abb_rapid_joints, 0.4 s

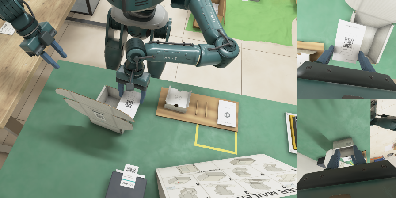R joints 121 52 -114 108 -57 66 -36, 443 -156 213, 5 42 -90, -99 12 0, 40. L joints 78 36 -76 110 70 -94 65, 468 112 109, 25 -3 -97, -11 -99 0, 73. Torso joints 360. Base. Camera 849 246 829, -47 -9 -88, -23 97 3
T_ROB_R: MoveAbsJ [121.2,52.4,-113.5,107.5,-57.2,65.6,-35.9], vmax, fine, tool0;
T_ROB_R: g_MoveTo 40.2;
T_ROB_L: MoveAbsJ [77.8,35.6,-76.3,109.8,69.6,-93.5,64.6], vmax, fine, tool0;
T_ROB_L: g_MoveTo 73.2;
Set_torso [359.9];
Set_base [0.0,0.0,0.0];

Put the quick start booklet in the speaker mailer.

T_ROB_R: MoveAbsJ [121.2,52.4,-113.5,107.6,-57.2,65.5,-35.8], vmax, fine, tool0;
T_ROB_L: MoveAbsJ [78.6,24.8,-77.6,105.1,67.9,-94.7,69.9], vmax, fine, tool0;
T_ROB_L: g_MoveTo 70.0;
